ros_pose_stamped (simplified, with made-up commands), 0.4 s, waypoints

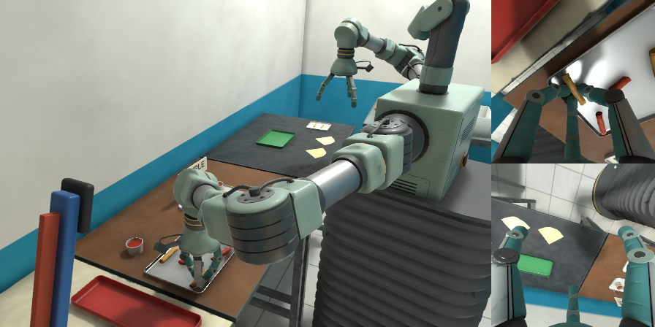R 398 -336 272, 0 0 -100, 0 100 0, 142, tips 0 -82 147, 71 41 147, -71 41 147. L 335 475 19, 0 0 -100, 99 14 0, 11, tips 0 16 147, 10 -7 145, -10 -7 145. Base. Camera -164 933 628, 57 -71 -42, -78 -63 1
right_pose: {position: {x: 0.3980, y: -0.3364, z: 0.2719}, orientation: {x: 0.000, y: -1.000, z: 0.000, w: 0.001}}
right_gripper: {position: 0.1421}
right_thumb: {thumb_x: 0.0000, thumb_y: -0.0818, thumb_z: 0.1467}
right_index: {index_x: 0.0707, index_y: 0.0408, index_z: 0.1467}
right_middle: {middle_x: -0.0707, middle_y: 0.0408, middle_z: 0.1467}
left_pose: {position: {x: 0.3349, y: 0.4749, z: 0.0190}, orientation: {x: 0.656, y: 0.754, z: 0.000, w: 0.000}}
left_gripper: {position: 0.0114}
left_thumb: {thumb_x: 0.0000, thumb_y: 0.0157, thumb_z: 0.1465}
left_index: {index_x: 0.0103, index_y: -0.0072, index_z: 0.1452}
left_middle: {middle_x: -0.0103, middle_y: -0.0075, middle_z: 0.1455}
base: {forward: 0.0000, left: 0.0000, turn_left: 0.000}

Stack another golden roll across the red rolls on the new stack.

right_pose: {position: {x: 0.3980, y: -0.3363, z: 0.2719}, orientation: {x: 0.000, y: -1.000, z: -0.001, w: 0.001}}
left_pose: {position: {x: 0.3352, y: 0.4692, z: 0.0579}, orientation: {x: 0.653, y: 0.757, z: -0.001, w: 0.000}}
left_gripper: {position: 0.0000}
left_thumb: {thumb_x: 0.0000, thumb_y: 0.0121, thumb_z: 0.1448}
left_index: {index_x: 0.0089, index_y: -0.0049, index_z: 0.1442}
left_middle: {middle_x: -0.0090, middle_y: -0.0047, middle_z: 0.1447}
base: {forward: 0.0000, left: -0.0001, turn_left: 0.000}
